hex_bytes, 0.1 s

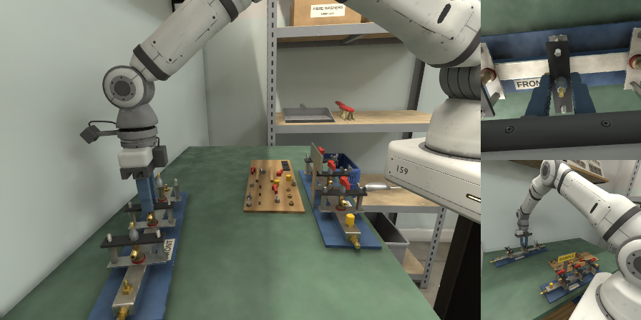R -192 234 457, 0 100 0, -11 0 99, 23. Base. Camera 320, -1 31 95, 100 3 0

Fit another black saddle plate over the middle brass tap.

800800800800800800A76800800800
